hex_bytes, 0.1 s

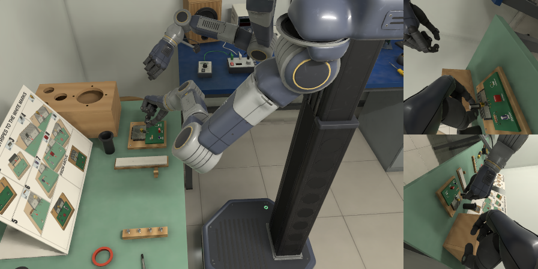R -193 708 1061, -68 73 1, -2 0 -100, 9, tips 18 30 107, 18 64 108, 7 43 74, -10 40 66, -22 39 60. L -184 785 881, -57 79 -23, 41 3 -91, 1, tips 15 -35 124, 16 -57 125, 6 -45 63, -10 -42 56, -22 -42 51. Base. Camera 855, 1 69 72, 100 -1 0

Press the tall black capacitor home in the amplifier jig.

800800800800800800E8D80080080080080080080080080080080080080080080087B7AC7CF800800800FFF800800800800800800800800800800800800800800800800800800
